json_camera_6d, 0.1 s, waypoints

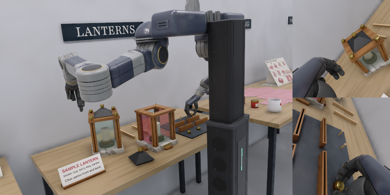R 330 119 1730, 8 97 24, -99 11 -12, 18, tips 15 31 124, 24 63 125, 6 64 125, -10 40 61, -21 40 55. L -292 39 1076, 8 97 24, 27 21 -94, 62, tips 15 -8 125, 24 -85 125, 6 -85 126, -10 -40 66, -21 -39 60. Base. Camera 591, -8 -97 -23
{"right": {"position": [0.330, 0.119, 1.730], "rotation": [0.147, 0.224, -0.964, -0.986, 0.113, -0.124], "gripper": 0.018, "thumb": [0.015, 0.031, 0.124], "index": [0.024, 0.063, 0.125], "middle": [0.006, 0.064, 0.125], "ring": [-0.010, 0.040, 0.061], "little": [-0.021, 0.040, 0.055]}, "left": {"position": [-0.292, 0.039, 1.076], "rotation": [0.960, -0.141, 0.243, 0.268, 0.206, -0.941], "gripper": 0.062, "thumb": [0.015, -0.008, 0.125], "index": [0.024, -0.085, 0.125], "middle": [0.006, -0.085, 0.126], "ring": [-0.010, -0.040, 0.066], "little": [-0.021, -0.039, 0.060]}, "base": [0.000, 0.000, 0.000]}

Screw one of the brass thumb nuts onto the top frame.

{"right": {"position": [0.329, 0.109, 1.728], "rotation": [0.148, 0.226, -0.963, -0.986, 0.113, -0.125], "gripper": 0.003, "thumb": [0.016, 0.039, 0.122], "index": [0.024, 0.060, 0.124], "middle": [0.006, 0.061, 0.123], "ring": [-0.010, 0.040, 0.059], "little": [-0.020, 0.040, 0.055]}, "left": {"position": [-0.292, 0.039, 1.076], "rotation": [0.963, -0.140, 0.231, 0.257, 0.210, -0.943], "gripper": 0.062, "thumb": [0.015, -0.007, 0.125], "index": [0.024, -0.085, 0.125], "middle": [0.007, -0.085, 0.126], "ring": [-0.010, -0.040, 0.066], "little": [-0.021, -0.039, 0.059]}, "base": [0.000, 0.000, 0.000]}
